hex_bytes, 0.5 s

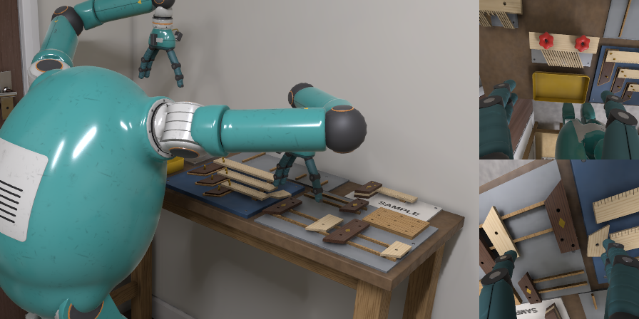R 182 591 1442, 3 100 -6, -59 7 80, 126, tips 0 -76 145, 12 74 147, -12 75 147. L -210 403 1793, 0 100 0, 79 0 -61, 126, tips 0 75 145, 12 -74 147, -12 -74 147. Base. Camera 640, 2 34 94, 100 -5 0

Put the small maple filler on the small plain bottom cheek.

7EB80D8F7800800800000800800800800800800800800800800800800800800800000800800800800800800800800800800800800
